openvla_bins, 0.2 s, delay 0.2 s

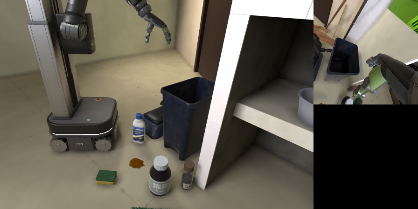R 5 -313 887, -4 87 49, 100 0 7, 83, tips 16 -2 113, 25 100 110, 7 102 114, -11 102 110, -29 98 91. Camera 934, 4 -87 -49

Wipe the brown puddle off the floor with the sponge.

124 140 129 128 136 132 255 128 128 128 128 128 128 128 128 128 128 128 128 128 128 128
